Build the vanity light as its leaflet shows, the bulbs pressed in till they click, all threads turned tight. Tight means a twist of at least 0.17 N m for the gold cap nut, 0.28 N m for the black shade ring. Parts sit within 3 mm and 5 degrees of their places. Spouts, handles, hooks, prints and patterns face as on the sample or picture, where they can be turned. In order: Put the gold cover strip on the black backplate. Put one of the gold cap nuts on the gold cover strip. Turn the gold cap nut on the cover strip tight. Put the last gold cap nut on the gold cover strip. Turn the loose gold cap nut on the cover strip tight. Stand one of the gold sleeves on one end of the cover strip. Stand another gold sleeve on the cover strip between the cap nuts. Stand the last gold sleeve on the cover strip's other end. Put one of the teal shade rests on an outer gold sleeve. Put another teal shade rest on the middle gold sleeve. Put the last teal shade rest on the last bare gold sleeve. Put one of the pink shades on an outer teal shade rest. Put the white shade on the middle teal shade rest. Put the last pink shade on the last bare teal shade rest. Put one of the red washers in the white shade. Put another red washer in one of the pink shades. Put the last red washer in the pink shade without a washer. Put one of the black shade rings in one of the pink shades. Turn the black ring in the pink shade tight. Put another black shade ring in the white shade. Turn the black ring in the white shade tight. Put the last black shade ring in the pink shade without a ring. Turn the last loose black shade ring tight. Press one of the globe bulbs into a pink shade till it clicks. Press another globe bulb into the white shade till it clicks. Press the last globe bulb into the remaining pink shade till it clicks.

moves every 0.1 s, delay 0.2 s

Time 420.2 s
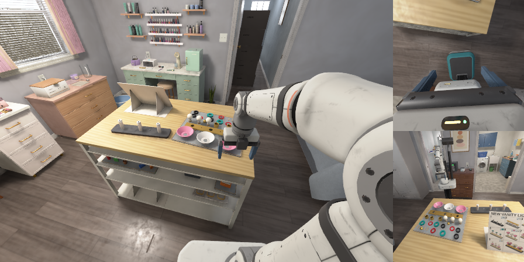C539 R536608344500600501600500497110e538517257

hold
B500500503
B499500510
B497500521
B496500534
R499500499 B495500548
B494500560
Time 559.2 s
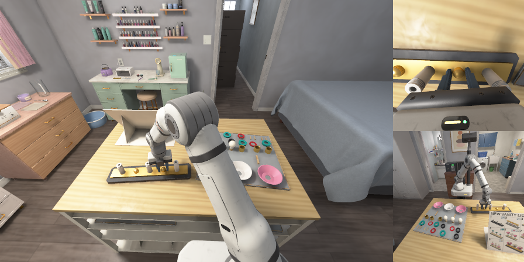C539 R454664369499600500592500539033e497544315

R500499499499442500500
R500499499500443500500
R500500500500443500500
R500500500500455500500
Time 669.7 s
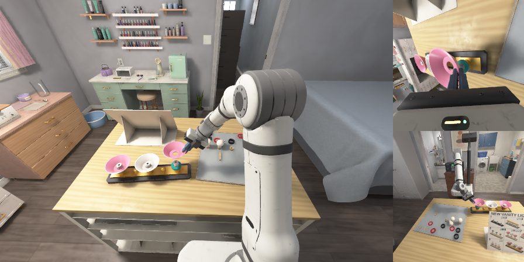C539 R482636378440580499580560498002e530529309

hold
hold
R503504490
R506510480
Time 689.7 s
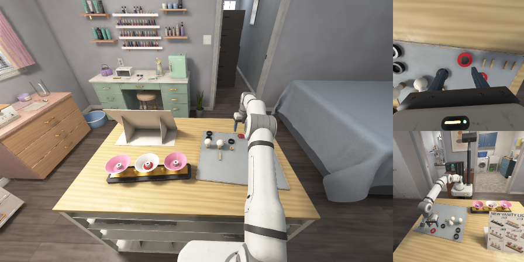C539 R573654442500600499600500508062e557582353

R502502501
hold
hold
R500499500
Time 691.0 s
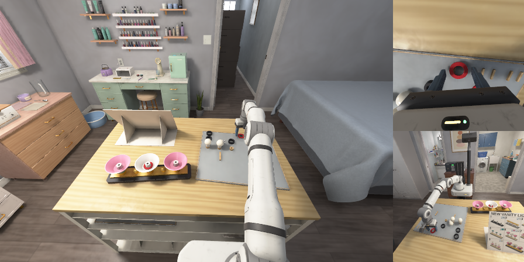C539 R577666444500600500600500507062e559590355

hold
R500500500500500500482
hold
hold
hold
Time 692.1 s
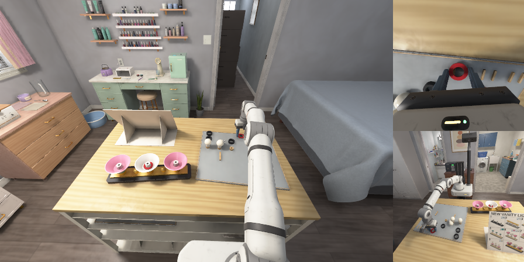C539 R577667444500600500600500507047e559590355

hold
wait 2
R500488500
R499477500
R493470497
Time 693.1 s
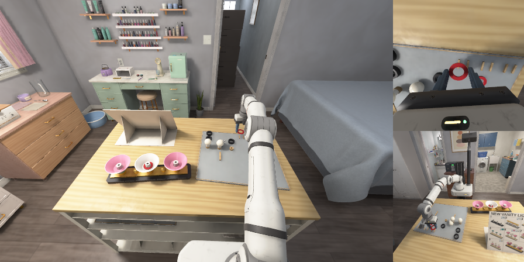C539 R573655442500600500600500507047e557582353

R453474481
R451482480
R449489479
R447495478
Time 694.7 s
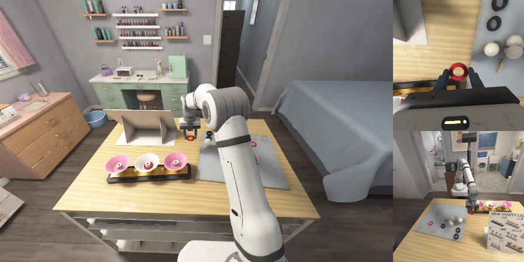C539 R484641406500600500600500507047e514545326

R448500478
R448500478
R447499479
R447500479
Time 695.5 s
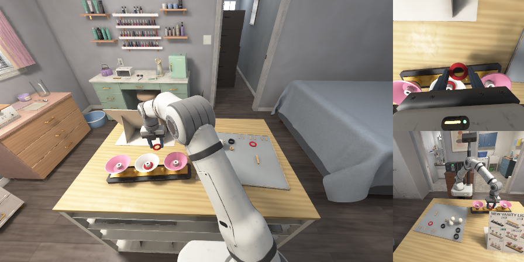C539 R439641387500600500600500507047e493549319

R447500479
R447500479
R449500479
R454500481
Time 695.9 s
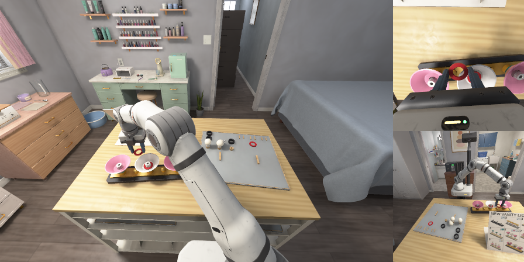C539 R420640379500600500600500507047e484554317

R462500484
R475500490
R487500495
hold
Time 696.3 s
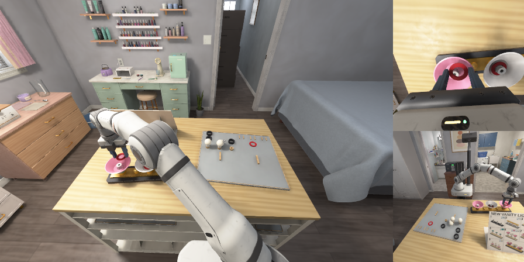C539 R402641371500600500600500507047e474563315

R499500499
hold
hold
R501503493
R502507486
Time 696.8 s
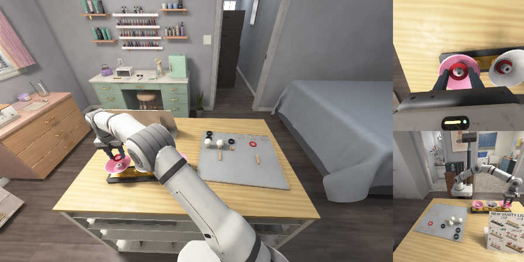C539 R399641371500600500600500507047e471565315

R501512485
R501515490
R501518495
R500517498
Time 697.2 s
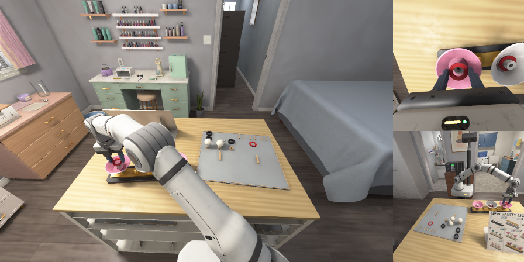C539 R400644366500600500600500507047e472562313

R500512500
R500507500
R501503500
hold
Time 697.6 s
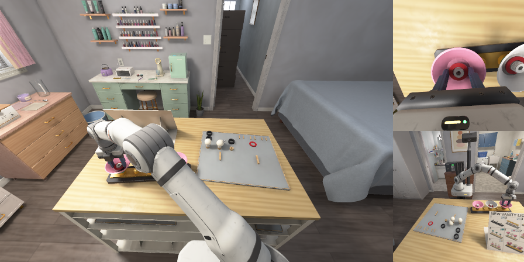C539 R400651365500600500600500507047e471564313

hold
hold
R500499500501500500510
R500499500501500500503
R500494500500500500500
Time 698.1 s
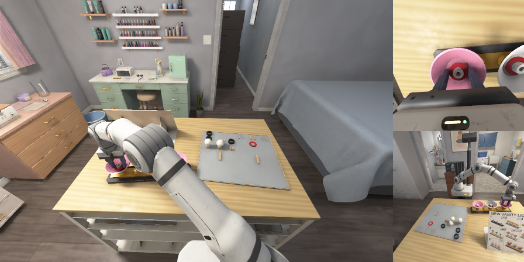C539 R400651365500600500600500507047e471564313

R500484500
R501477501
R503478501
R513484504
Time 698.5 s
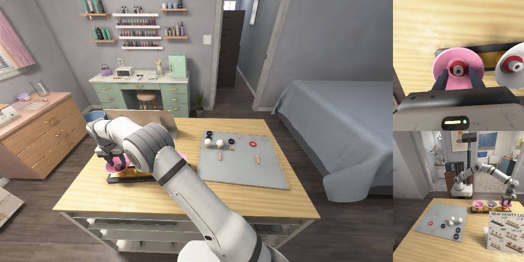C539 R400647365500600500600500507050e471563312

R528488508
R542492512500500500512
R550495515
R552498516
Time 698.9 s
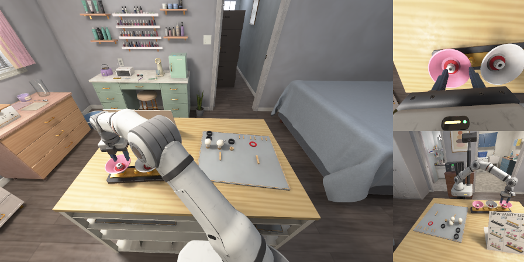C539 R408640368500600500600500507050e476557312

R553499516
R553499515
R552499515
R552499516
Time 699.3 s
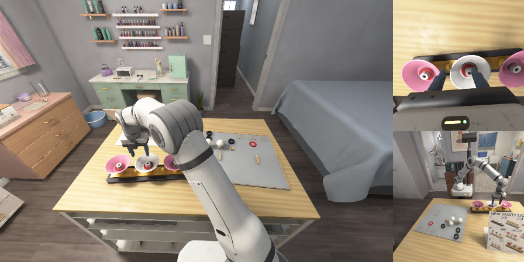C539 R430640375500600500600500507062e488547313

R553500516
R553500516
R552499516
R552499516
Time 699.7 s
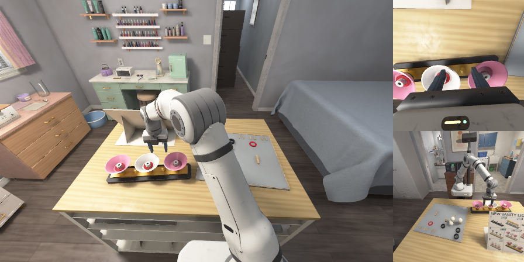C539 R453640382500600500600500507062e500541314

R553500516
R553500516
R553500515
R552500515
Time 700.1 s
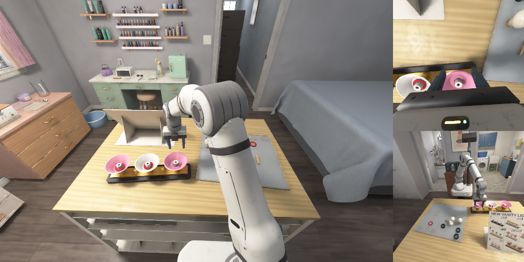C539 R475640389500600500600500507062e511538315

R552500516
R552499516
R553499516
R553500516
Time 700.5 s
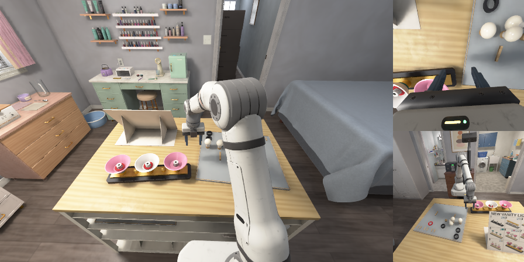C539 R497640396500600500600500507062e520536318

R552500516
R552500516
R552500516
R553500516
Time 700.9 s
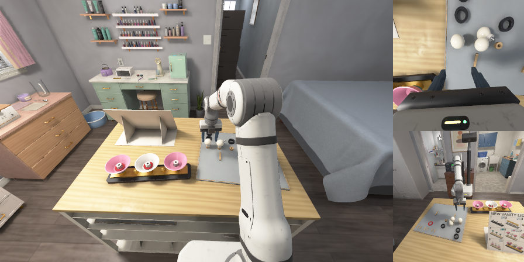C539 R522640404500600500600500507062e532538322

R553500516500500500500
R552500516
R552500516
R552503516
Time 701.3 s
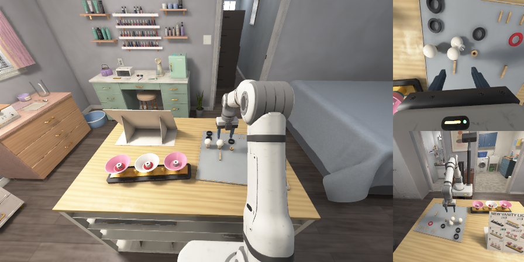C539 R542640410499600500600501507062e539540325

R552507515
R551513515
R549519515
R547524515
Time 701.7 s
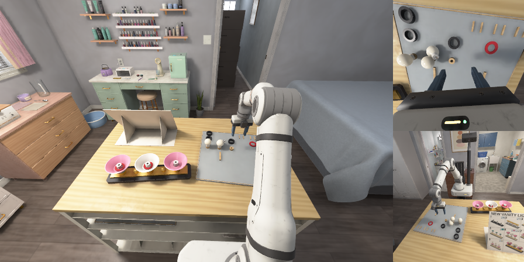C539 R564642416500600500600500507062e550546331

R544528514
R539529512
R533526510
R524518507
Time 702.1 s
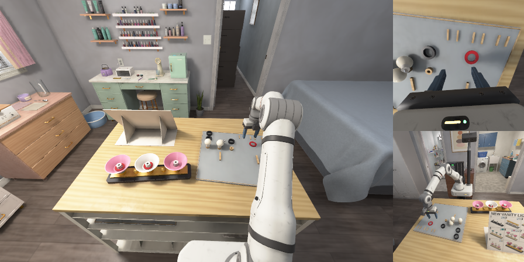C539 R584652423500600500600500507062e560558339

R514510504
R506504501
R502501500
hold
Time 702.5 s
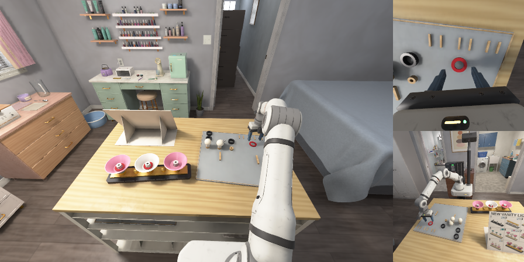C539 R593659426500600500600500507062e566567343

hold
R499509500
R500517500
R500521500
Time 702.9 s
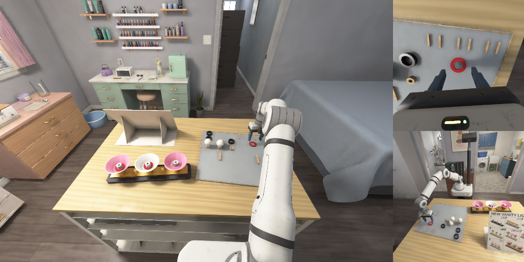C539 R593661426500600500600500507062e566568344

R500518500
R499512500
R500508500
hold
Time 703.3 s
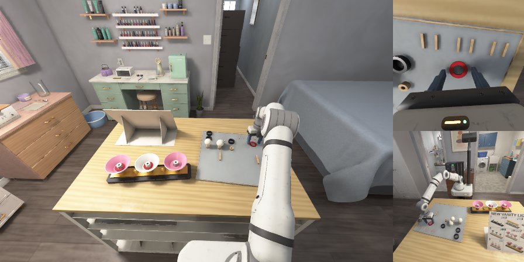C539 R593668426500600500600500507062e567571345

hold
R500499500500500500482
hold
hold
hold
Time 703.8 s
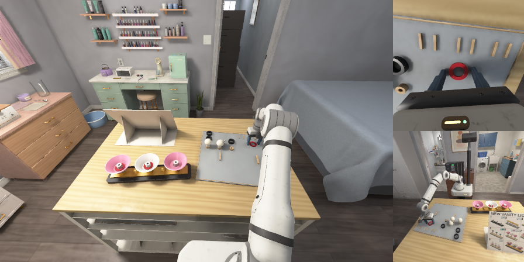C539 R593669426500600500600500507062e567572345

hold
hold
hold
R500499500500500500496
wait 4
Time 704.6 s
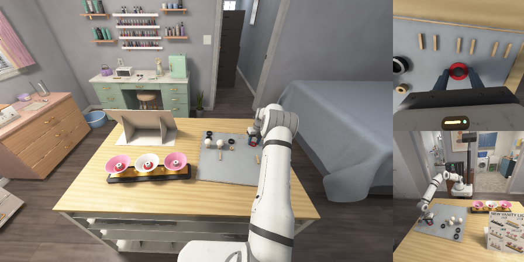C539 R593669426500600500600500507047e567572345

hold
R500489499
R498477499
R492469497
R484469494
R473467489
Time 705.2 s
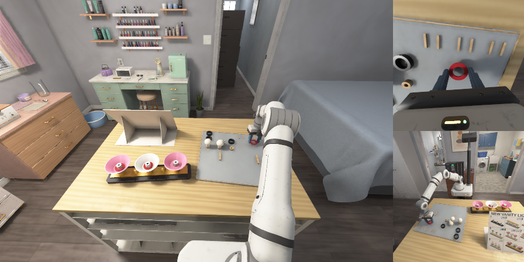C539 R592663425500600500600500507047e567569344

R464464485
R458466483
R454472481
R451480480
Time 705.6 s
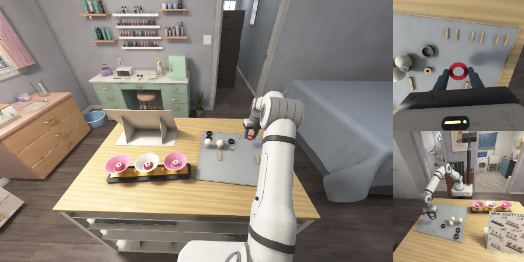C539 R580649420500600501600500507047e560557338

R449486479
R448493479
R447498478
R447500478
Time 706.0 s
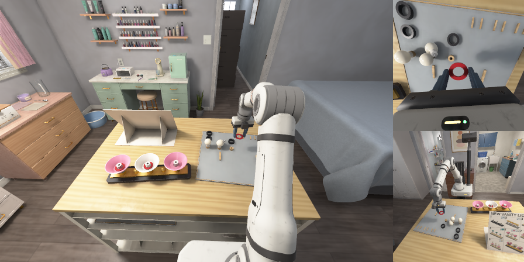C539 R556641411500600500600500507047e547542327

R447500478
R447499479
R447499478
R448500478
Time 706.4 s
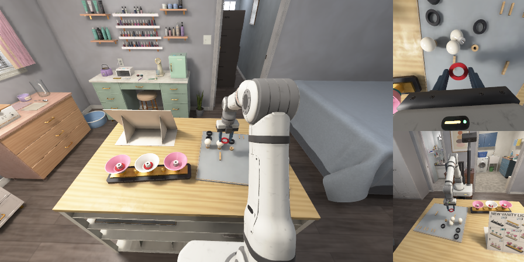C539 R536641402500600500600500507047e539538322

R448500478
R447500479
R447499479
R447499478
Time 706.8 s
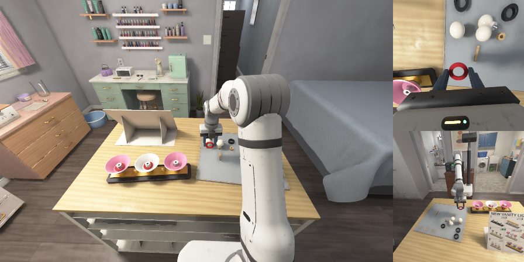C539 R514641393500600500600500507047e530534316

R448500478
R447500479
R448500479
R454500481500500500500
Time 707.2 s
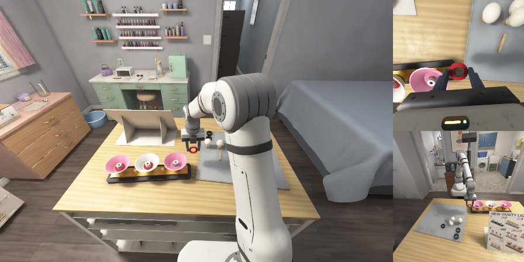C539 R489641383500600500600500507047e518532310

R462499484
R475499490
R487500495
R496500498
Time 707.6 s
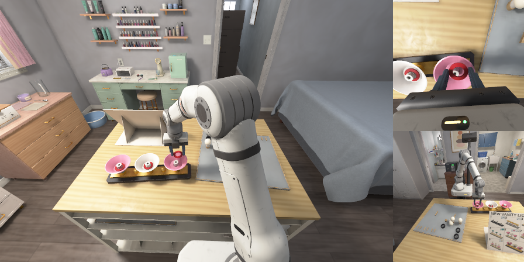C539 R473641376501600500600499507047e513533308

hold
R500500500
R500500500
R500500499
R501503493
R502507487
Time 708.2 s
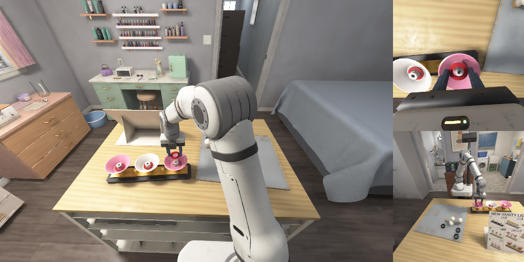C539 R471641375500600500600500507047e511533308

R501512487
R501516491
R501518496
R500516499
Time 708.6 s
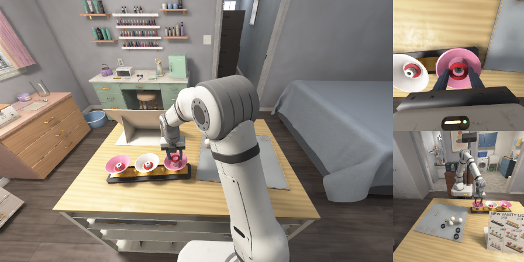C539 R472645371500600500600500507047e511532307

R500511500
R500507500
hold
hold
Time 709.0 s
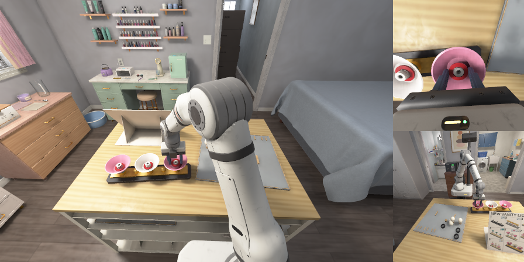C539 R472650370500600500600500507047e510534309

R500500500
hold
R500500500500500500510
R500500500500500500503
R500498500
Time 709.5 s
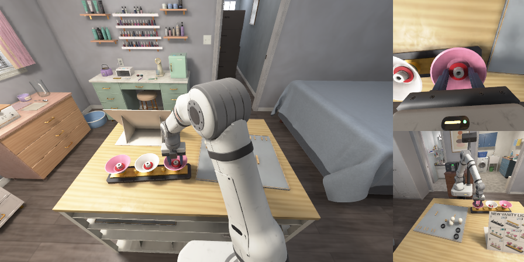C539 R472651370500600500600500507047e509534309

R500489500
R500480500
R501477501
R504480505
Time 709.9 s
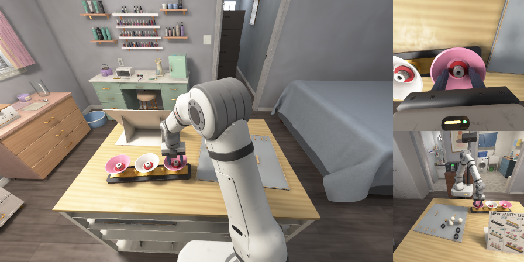C539 R472648370500600500600500507050e511533307

R511486518
R519491531501500500506
R525496540
R527497544502500500500
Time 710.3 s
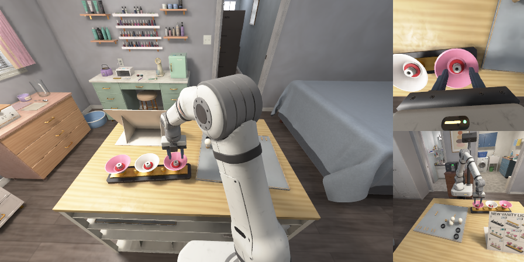C539 R475641375500600500600500507050e513532309

R528499546502500500500
R529500547502500500500
R529501547502499500500
R528500547502499500500
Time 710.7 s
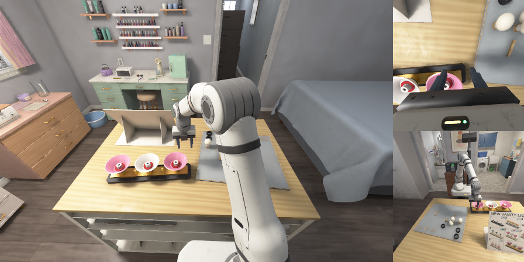C539 R485640392500600502600500507056e516536316

R528500546502500500500
R529501546502500500500
R529505546502500500500
R528509545502500500500
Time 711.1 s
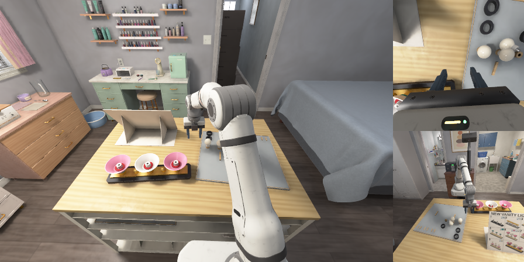C539 R497640412499600504600500508056e520544327

R527514544503500500500
R526519543
R525525541502499500500
R523529538502499500500
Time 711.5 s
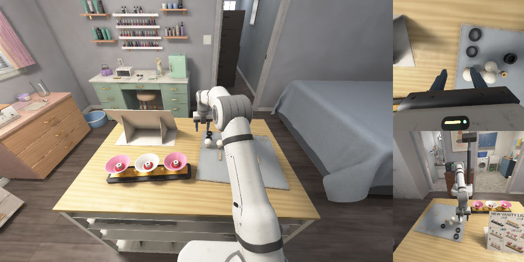C539 R509643431499600507600500508056e525557340

R520526532502500500500
R516521525502500500500
R510514516
R505507509
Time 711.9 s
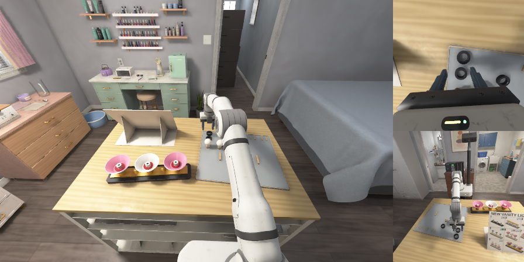C539 R519655448499600509600500509056e530580353

R501502503501500500500
hold
hold
R500499500
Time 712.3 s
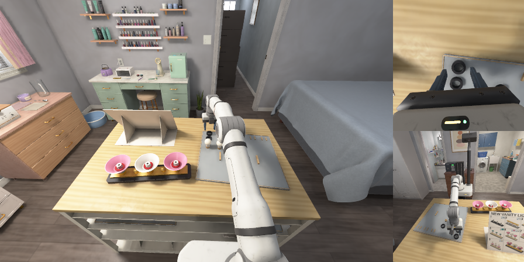C539 R521659452499599510600500509056e531583355

hold
hold
R500508500
R500516500
R500520500
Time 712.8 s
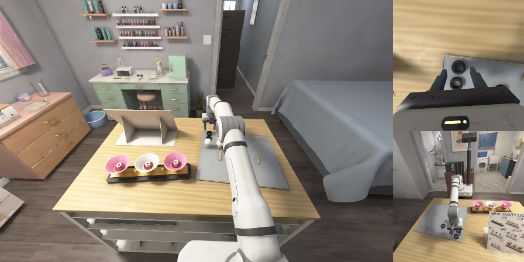C539 R521659452499599510600500509056e531583355

R500518499
R500513499
R500507499
hold
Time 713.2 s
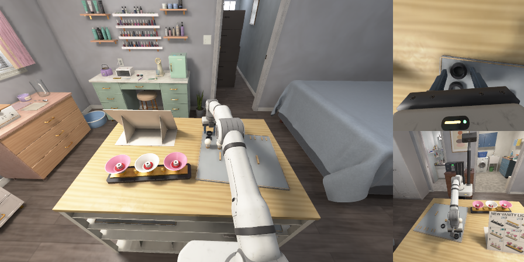C539 R521667452499599510600500509056e531586356

R500500500
hold
R500500500500500500481
hold
hold
